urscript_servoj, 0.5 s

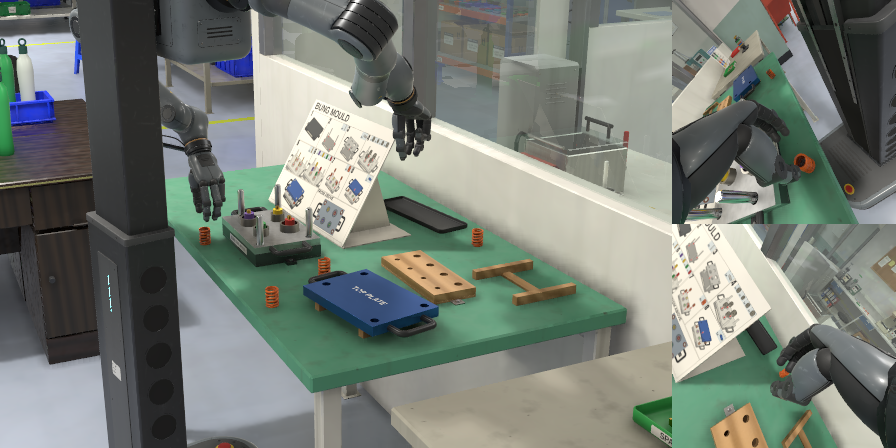R joints 18 80 -60 126 19 -36 57, 463 -221 252, 0 0 -100, 92 40 1, 24, tips 17 26 124, 25 67 124, 6 67 124, -13 40 66. L joints -14 63 -70 125 32 -28 -40, 124 118 85, -1 -1 -100, 8 100 -1, 49, tips 17 -14 124, 26 -79 125, 6 -80 125, -13 -40 66. Torso joints 925. Base. Camera -883 -1887 828, 54 78 -33, 82 -57 -1
servoj([0.3134, 1.3904, -1.0511, 2.2017, 0.3399, -0.6269, 0.9950]) # right
rq_move(190) # right
set_thumb([0.017, 0.026, 0.124]) # right
set_index([0.025, 0.067, 0.124]) # right
set_middle([0.006, 0.067, 0.124]) # right
set_ring([-0.013, 0.040, 0.066]) # right
servoj([-0.2431, 1.0951, -1.2238, 2.1757, 0.5571, -0.4851, -0.6963]) # left
rq_move(126) # left
set_thumb([0.017, -0.014, 0.124]) # left
set_index([0.026, -0.079, 0.125]) # left
set_middle([0.006, -0.080, 0.125]) # left
set_ring([-0.013, -0.040, 0.066]) # left
set_torso([0.925])
set_base([0.000, 0.000, 0.0000])

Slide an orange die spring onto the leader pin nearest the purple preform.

servoj([0.3159, 1.3879, -1.0521, 2.2014, 0.3413, -0.6302, 0.9939]) # right
set_thumb([0.017, 0.026, 0.123]) # right
set_index([0.026, 0.068, 0.124]) # right
set_ring([-0.013, 0.040, 0.067]) # right
servoj([-0.1902, 1.1128, -1.2647, 2.1453, 0.6276, -0.4627, -0.7528]) # left
set_thumb([0.017, -0.015, 0.124]) # left
set_index([0.027, -0.079, 0.125]) # left
set_ring([-0.013, -0.040, 0.067]) # left
set_base([0.000, 0.000, -0.0003])
